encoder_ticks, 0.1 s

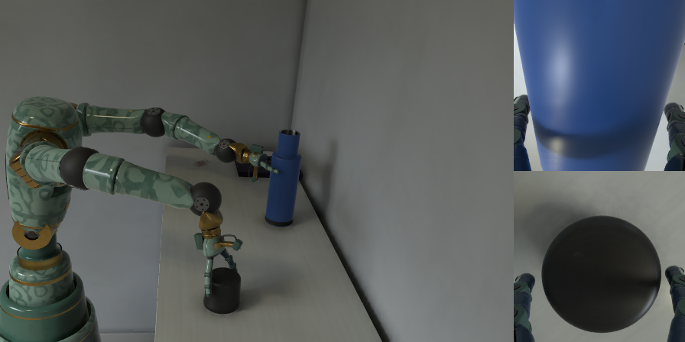R joints -45 124 31 56 -66 65 -65, 477 -496 959, 25 -18 -95, -59 -81 0, 83, tips 0 -50 96, 0 49 97. L joints 105 -6 -110 40 -17 -12 39, 660 -136 1067, 83 -56 0, 56 83 0, 83, tips 0 50 96, 0 -49 97. Torso joints 300. Camera 368 -1389 1567, 16 91 -38, 99 -13 9
1538,3459,2401,2686,1296,2789,1312,83,0,-50,96,0,49,97,3238,1981,793,2506,1849,1912,2494,83,0,50,96,0,-49,97,300

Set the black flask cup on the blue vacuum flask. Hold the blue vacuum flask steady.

1539,3458,2399,2688,1294,2786,1313,83,0,-49,96,0,49,97,3238,1981,793,2505,1849,1913,2494,83,0,50,96,0,-49,97,300
